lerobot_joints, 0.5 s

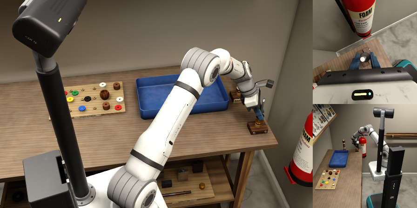R joints -32 50 80 -39 44 -86, 691 273 93, 40 -28 -88, -57 -82 0, 30. Torso joints 551. Base. Camera -71 -582 1138, 25 69 -68, 93 -36 -2
{"j1.pos": -31.6, "j2.pos": 50.0, "j3.pos": 80.4, "j4.pos": -39.3, "j5.pos": 44.3, "j6.pos": -86.3, "grip.pos": 27, "t1.pos": 551.1, "forward.pos": 0.0, "left.pos": 0.0, "turn_left.pos": 0.0}

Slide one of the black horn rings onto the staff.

{"j1.pos": -31.6, "j2.pos": 51.9, "j3.pos": 80.7, "j4.pos": -41.0, "j5.pos": 42.4, "j6.pos": -84.1, "grip.pos": 0, "t1.pos": 551.1, "forward.pos": 0.2, "left.pos": 0.0, "turn_left.pos": 0.0}
